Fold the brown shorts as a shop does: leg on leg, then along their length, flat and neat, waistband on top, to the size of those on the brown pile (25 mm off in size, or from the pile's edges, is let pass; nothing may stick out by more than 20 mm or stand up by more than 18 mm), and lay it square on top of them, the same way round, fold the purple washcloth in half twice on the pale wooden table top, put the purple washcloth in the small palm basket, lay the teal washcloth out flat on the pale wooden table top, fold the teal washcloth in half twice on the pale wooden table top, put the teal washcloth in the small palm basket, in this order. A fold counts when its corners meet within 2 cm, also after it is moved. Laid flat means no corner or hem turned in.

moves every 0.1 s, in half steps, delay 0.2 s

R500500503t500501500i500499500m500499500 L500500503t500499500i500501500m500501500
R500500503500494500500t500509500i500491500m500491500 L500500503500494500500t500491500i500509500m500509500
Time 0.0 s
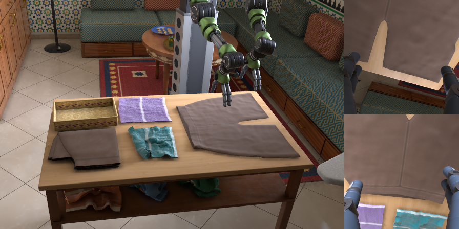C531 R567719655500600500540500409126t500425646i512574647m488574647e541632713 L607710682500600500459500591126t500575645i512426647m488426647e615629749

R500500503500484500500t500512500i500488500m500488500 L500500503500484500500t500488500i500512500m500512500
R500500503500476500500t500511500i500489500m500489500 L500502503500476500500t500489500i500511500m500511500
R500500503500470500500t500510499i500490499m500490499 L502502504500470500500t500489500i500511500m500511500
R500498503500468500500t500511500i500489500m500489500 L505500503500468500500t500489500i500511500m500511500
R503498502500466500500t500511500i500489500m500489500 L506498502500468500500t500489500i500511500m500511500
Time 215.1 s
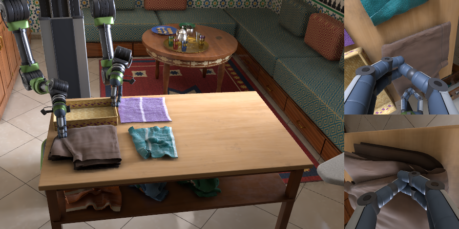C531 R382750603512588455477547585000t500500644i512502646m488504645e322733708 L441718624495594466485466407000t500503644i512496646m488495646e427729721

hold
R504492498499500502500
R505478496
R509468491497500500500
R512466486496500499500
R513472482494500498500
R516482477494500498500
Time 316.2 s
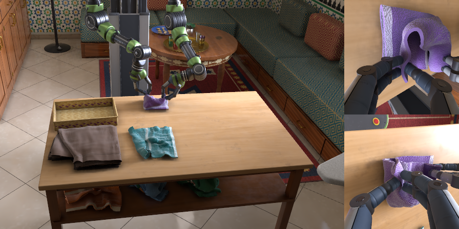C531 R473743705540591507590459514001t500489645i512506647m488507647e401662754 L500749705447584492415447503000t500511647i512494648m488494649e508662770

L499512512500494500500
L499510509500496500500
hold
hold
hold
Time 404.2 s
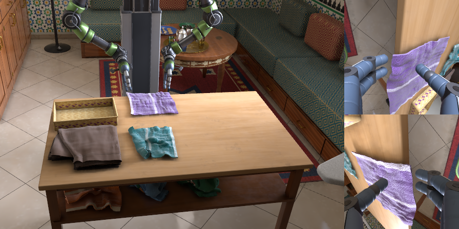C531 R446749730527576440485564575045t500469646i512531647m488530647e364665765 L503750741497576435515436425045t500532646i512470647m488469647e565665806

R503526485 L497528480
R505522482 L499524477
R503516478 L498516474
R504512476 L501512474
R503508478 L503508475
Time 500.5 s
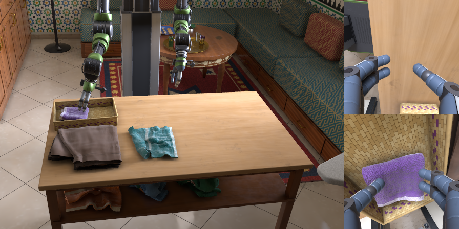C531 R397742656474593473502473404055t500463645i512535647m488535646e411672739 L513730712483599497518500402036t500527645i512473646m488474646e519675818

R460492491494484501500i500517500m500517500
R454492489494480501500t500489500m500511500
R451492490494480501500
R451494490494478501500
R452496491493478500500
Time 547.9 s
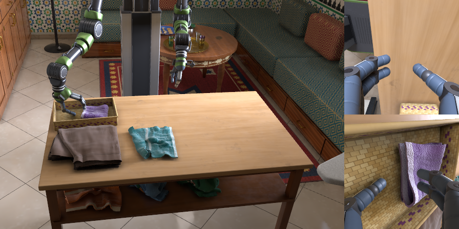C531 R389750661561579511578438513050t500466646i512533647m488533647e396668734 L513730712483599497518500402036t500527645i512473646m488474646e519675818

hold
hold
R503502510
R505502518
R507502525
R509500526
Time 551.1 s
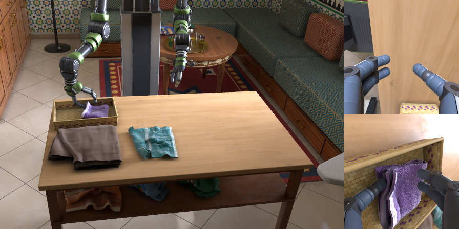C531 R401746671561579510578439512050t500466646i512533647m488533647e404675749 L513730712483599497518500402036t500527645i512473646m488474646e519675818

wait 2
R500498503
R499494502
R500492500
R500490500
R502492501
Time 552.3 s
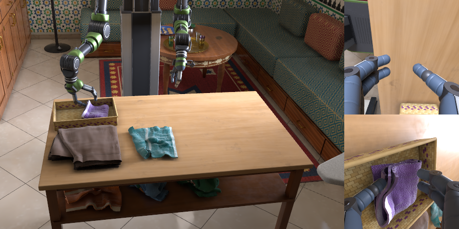C531 R402742671561579510578439512050t500466646i512533647m488533647e404675750 L513730712483599497518500402036t500527645i512473646m488474646e519675818

R500498500
R499496502
R497492500
R496492502
R496492499
R496494499
hold
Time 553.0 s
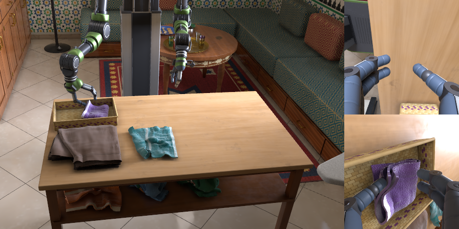C531 R401741671561579510578439512050t500466646i512533647m488533647e404675750 L513730712483599497518500402036t500527645i512473646m488474646e519675818

hold
hold
R497502500
R493502500
R488506496
R485508494
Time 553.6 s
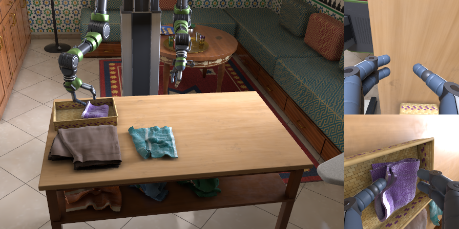C531 R400740671561579510578438512050t500466646i512533647m488533647e404675750 L513730712483599497518500402036t500527645i512473646m488474646e519675818

R480510493
R477510494
R476512496
R476510496
R481508496
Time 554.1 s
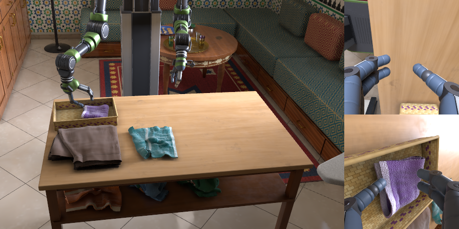C531 R396742669561579510578438512050t500466646i512533647m488533647e402674747 L513730712483599497518500402036t500527645i512473646m488474646e519675818

R484504499
hold
hold
R500502500
hold
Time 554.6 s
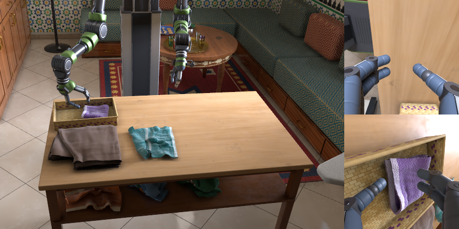C531 R392743669561579510578438512050t500466646i512533647m488533647e401673745 L513730712483599497518500402036t500527645i512473646m488474646e519675818

hold
R503484500 L501502496t500505500i500496500m500495500
R503466500 L500502490t500507500i500494500m500493500
R504454498 L499502484i500494500
R505456496500502500500 L499504480498500499500
R510464497500508500500 L500504476
R515476496500516500500 L498502472
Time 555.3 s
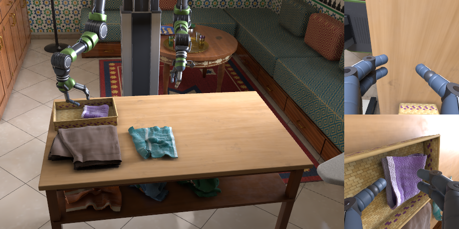C531 R392739668561579510578439512050t500466646i512533647m488533647e401673745 L513730711483599497518500402045t500532645i512470646m488470647e519676816

R522482496502522501500 L497502469497500498500
R525484493502524501500 L497504466
R527482492502526501500 L496504463496500499500
R529484493502528501500 L497504459496500499500
R533484491500530503500 L497504456497498498500
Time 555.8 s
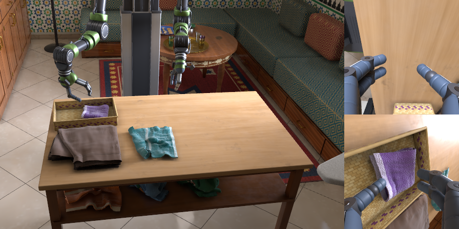C531 R396732666561579503579439502050t500466646i512533647m488533647e402674747 L512730703485599495518498402050t500534645i512467646m488467647e519677810

R536484491502532504500 L498504454495498497500
R538484488502534504500 L497504452
R541484487503534502500 L497504452495500497500
R544486487502536501500 L495504448
R546486486502536501500 L495506448494500498500
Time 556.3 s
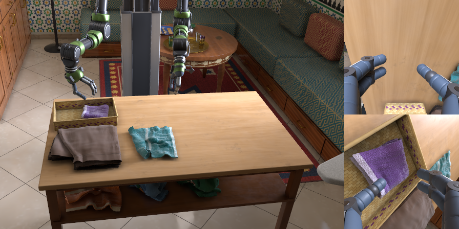C531 R403728663558581489579441482050t500466646i512533647m488533647e405675750 L511731693486599492519495402050t500534645i512467646m488467647e519678801

R549488486502538501500 L496504446494500498500
R550488484502538504500 L495504448
R553490484502540504500 L495504448495500497500
R554492482502540504500 L495506448
R557496481502540501500 L497504449495500497500
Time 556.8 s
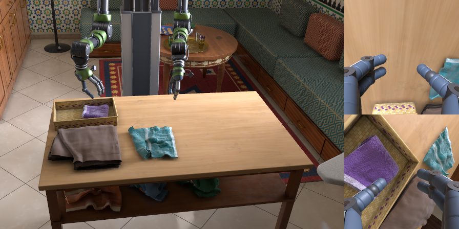C531 R414725659551582475571443459050t500466646i512533647m488533647e408675752 L510732680488599489519492402050t500534645i512467646m488467647e519678790

R558496480502538501500 L497504449
R559498478503538502500 L496504451494500498500
R559500478502538504500 L496504451
R559502478502536504500 L496504453495500497500
R559502478500536503500 L497504456
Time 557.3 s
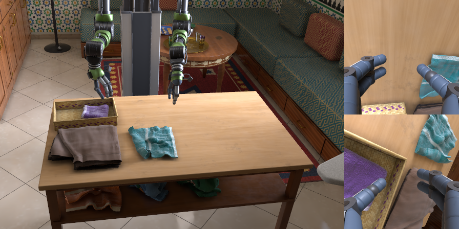C531 R425724655540584463558446440050t500466646i512533647m488533647e412675751 L510733670490599487519489402050t500534645i512467646m488467647e518677779

R558504480502534501500 L496504461497500498500
R557504479502534501500 L496502463496500499500
R555508480502532501500 L497502466496500499500
R554506479502530501500 L497502469497500498500
R550508481500528503500 L498502472
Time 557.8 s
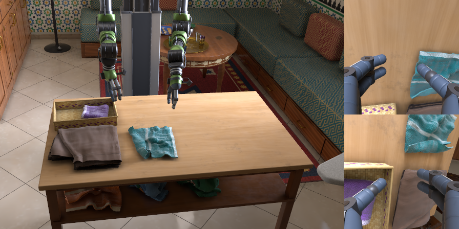C531 R439724649525586455538448423050t500466646i512533647m488533647e416674746 L509733658491598484518486403050t500534645i512467646m488467647e517675770

R547508482500526503500 L499502477498500499500
R545510485502524501500 L499502480
R540508484502522501500 L499502484497500500500
R526506491 L499502492498500499500
R512502496500506500500
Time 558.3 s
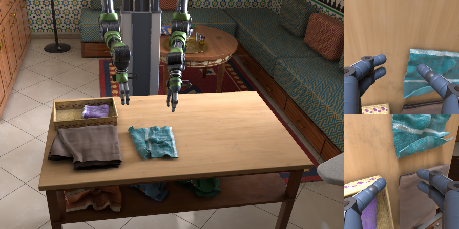C531 R450726644513587451521450416050t500466646i512533647m488533647e421671739 L508734651492598482518484403050t500534645i512467646m488467647e517673764

hold
hold
hold
hold
R510504497499508494500t500492500i500508500m500508500 L505502506499498502500
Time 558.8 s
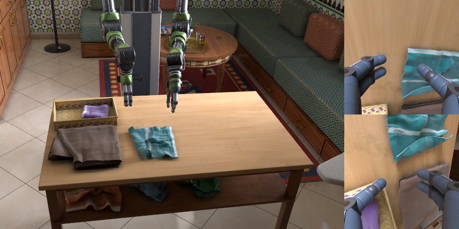C531 R454726643509587451516450415050t500466646i512533647m488533647e423670737 L508734650493598482518483403050t500534645i512467646m488467647e516672763

R521506495501518488500t500484500i500517500m500516500 L508502513
R529506493501524484500t500481500i500519500m500519500 L512500521500496503500
R530508492501528481500 L513498526502494501500
R530510492501530481500i500507499 L517500531502492501500
R532512493501532481500 L517500534500492503500
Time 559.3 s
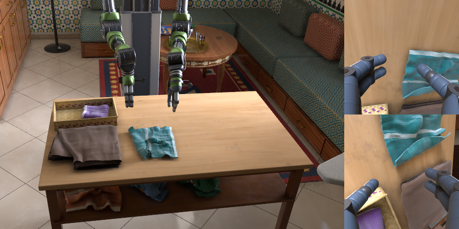C531 R457727641510586451503450413081t500450646i512549647m488548647e424669736 L510734652492598481520483403050t500534645i512467646m488467647e517673765

R532514493501532478500 L521500539500492503500
R533516491502534477500 L523498543502492504500
R533518491502534477500 L527498546502490504500
R534518490502536477500 L527498546502490504500
R534520490500536476500 L527498548502490504500
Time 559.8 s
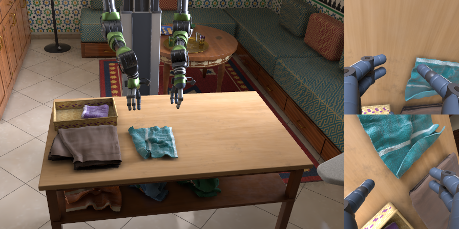C531 R464730639511585449473453416090t500446646i512553647m488553647e425668734 L514733661491598482527485405050t500534645i512467646m488467647e518675773

R534524490500538476500 L529498552502490504500
R533526491500538476500 L529498552501490506500
R530526492501538474500 L529498552501488506500
R527528492501536474500 L528498551502488504500
R526530491500536476500 L526500550502490504500
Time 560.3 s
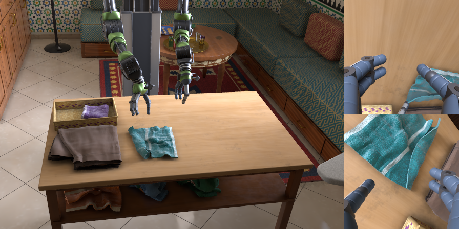C531 R471735637511584447445461427090t500446646i512553647m488553647e426668734 L520732671489598482534487407050t500534645i512467646m488467647e519677783

R525532493502536477500 L526500547502490504500
R523532492502536477500 L525500544502492504500
R522530493501534478500 L525498542500492503500
R521530495501532478500 L521498539500492503500
R519530494499530480500 L519500535500492503500
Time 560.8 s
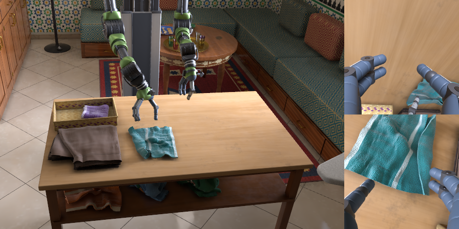C531 R478742634511583445418476448090t500446646i512553647m488553647e427667733 L527732682487598483542490410050t500534645i512467646m488467647e519678793

R516530494499528480500 L515500530502494501500
R516530494500526483500 L513500524502494501500
R513528495501524484500 L509500519
R510524497501516488500 L505502513
R503522500499508494500
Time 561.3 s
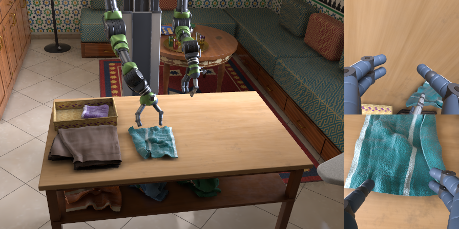C531 R482748633510581443406489469090t500446646i512553647m488553647e429666732 L531731689486597483547491412050t500534645i512467646m488467647e519678800

R500522500 L500500503
R499522502
R499522502
R499518502
R500512500
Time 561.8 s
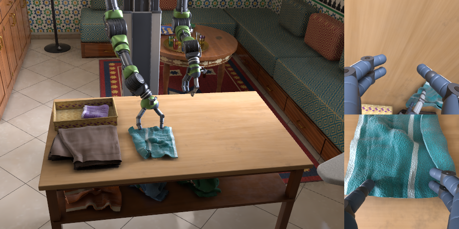C531 R483753632510581442404493474090t500446646i512553647m488553647e430664729 L531731690486598483548491413050t500534645i512467646m488467647e518678801

hold
hold
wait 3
R500504500
Rt500500499
R500504500
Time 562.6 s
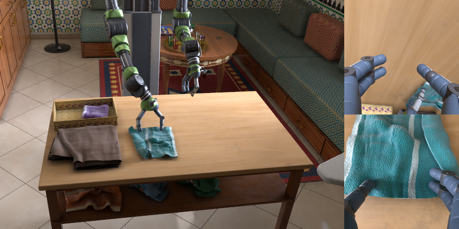C531 R483755632510581442404493474090t500446646i512553647m488553647e431663727 L531731690486598483548491413050t500534645i512467646m488467647e518678801

hold
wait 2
R500502507t500499500
R499502516503500500500
R499504526t500499501
R499502533504498501500
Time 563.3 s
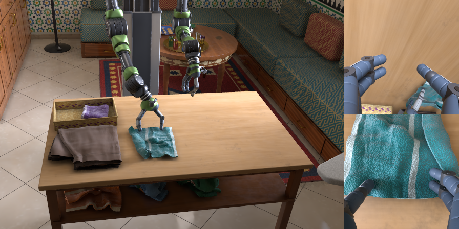C531 R483755632510581442404493474090t500446645i512553647m488553647e431663727 L531731690486598483548491413050t500534645i512467646m488467647e518678801

R500504542
R499502546504498501500
R499502550504500501500t500501500
R498502555506498502500 L497502500
R499504560506498502500
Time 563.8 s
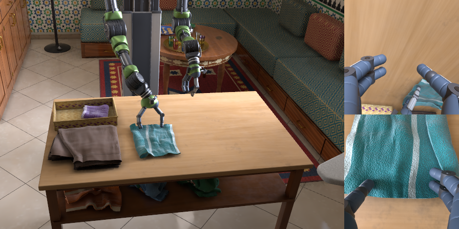C531 R483755639510582444404493473091t500445646i512553647m488553647e428668735 L531731690486598483548491413050t500534645i512467646m488467647e518678801

R498502565506498502500
R499502568506498502500
R498502572509498501500
R499504575509498501500
R498504577509498501500
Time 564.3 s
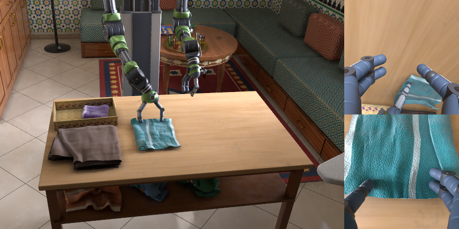C531 R483755652510585448404494472090t500446646i512553647m488553647e424673748 L531731690486598483548491413050t500534645i512467646m488467647e518678801

R499502578509498501500
R500502580508498503500
R500502580508498503500
R500502580509498501500
R498502579509498501500
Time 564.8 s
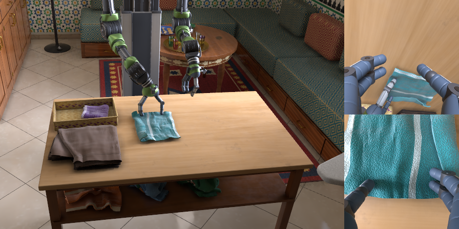C531 R482755671509589455405494470090t500446646i512553647m488553647e419677761 L531731690486598483548491413050t500534645i512467646m488467647e518678801

R498502579509498501500
R499502578509498501500
R499504575509498501500
R499504570506498502500t500500499
R499502568506498502500
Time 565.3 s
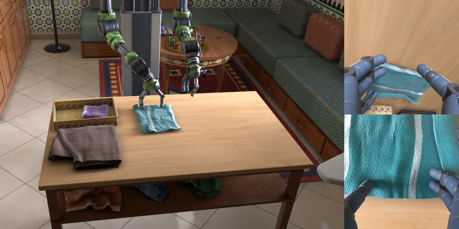C531 R482755689508592461405495468090t500446646i512553647m488553647e412678772 L531731690486598483548491413050t500534645i512467646m488467647e518678801

R500502563506498502500
R499502560507498500500
R498502555506498502500
R499502550504498501500
R499502546504498501500t500500501
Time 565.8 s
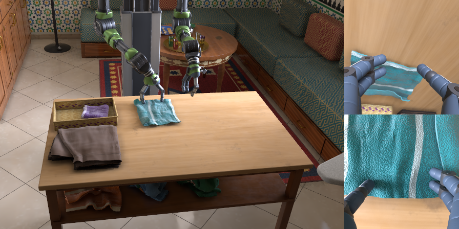C531 R482755704508594466406495466090t500446645i512553647m488553647e406678779 L531731690486598483548491413050t500534645i512467646m488467647e518678801

R500502539504498501500
R499502533
R499504526504500501500
R500502517
hold
